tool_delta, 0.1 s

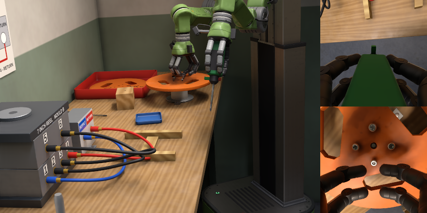R 65 506 2025, -2 100 -6, 82 5 57, 17, tips 18 -17 131, 18 16 131, -18 16 131, -18 -16 131. L 147 366 1509, -19 91 -38, 27 42 87, 35, tips 18 25 146, 18 -26 146, -18 -25 146, -18 24 146. Base. Camera 617, -2 30 95, 100 7 0

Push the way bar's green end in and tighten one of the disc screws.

R499499480500500500501t500500501i500500500m500500500r500500500 L500500499500500500485t499465483i502549471m502548471r502453471 B500500500
